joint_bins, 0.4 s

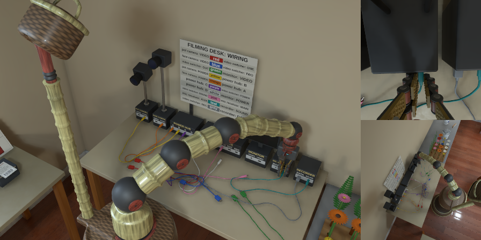R joints 29 62 12 44 0 62 -30, 737 -400 916, -1 0 -100, 1 -100 0, 11. Torso joints 296. Base. Camera -595 -626 2271, 66 41 -63, 52 -85 -1

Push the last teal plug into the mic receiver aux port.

127 138 122 117 128 135 129 0 128 128 128 128
